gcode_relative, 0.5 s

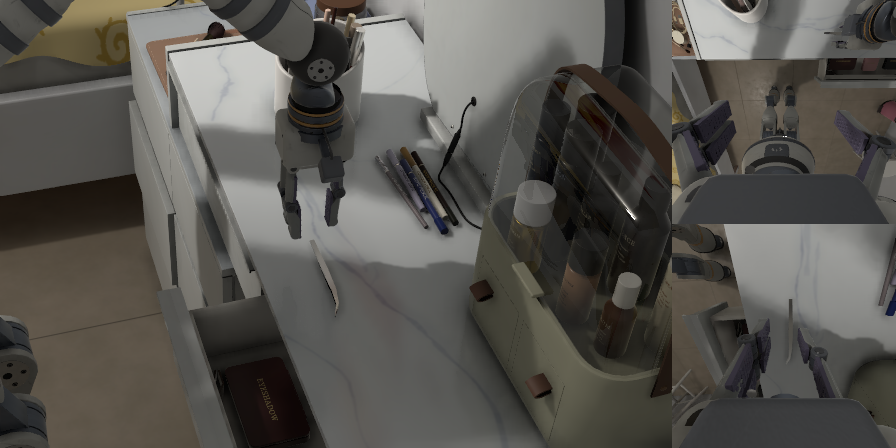R 458 -207 79, 1 0 -100, 100 -6 1, 36. L 343 -29 376, 0 0 -100, 0 -100 0, 120. Camera 113 -1171 978, 27 69 -67, 95 -32 5

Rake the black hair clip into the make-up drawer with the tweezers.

T1 G91 G1 X-18.9 Y-0.9 Z38.1
